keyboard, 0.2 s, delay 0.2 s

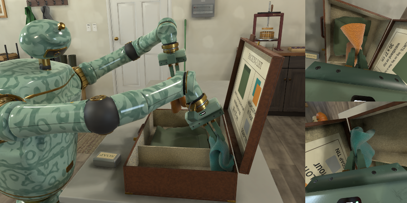R 198 379 757, 51 86 -7, -85 51 12, 8. L 91 261 1080, 17 99 -2, 97 -17 -15, 9. Base. Camera 546, -1 31 95, 100 4 0

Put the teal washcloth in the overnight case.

R> a13 f14 w2 x3 L> x7
